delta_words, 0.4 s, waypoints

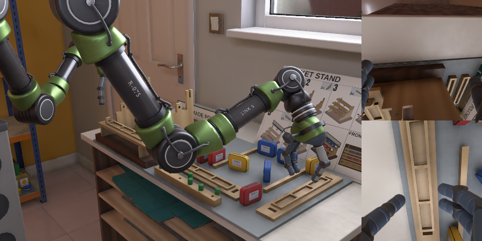R 310 479 941, 0 100 -1, -63 1 78, 45, tips 0 -31 146, 12 31 147, -12 30 147. L -261 419 1537, 29 95 -10, 80 -18 57, 126, tips 0 75 145, 12 -74 147, -12 -74 147. Base. Camera 1419, -1 33 94, 100 3 0

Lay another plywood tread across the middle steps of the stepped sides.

R left 2 down 50 away 2 tipaway 1 open 1t500500500i500501500m500501501 L right 0 B500500500
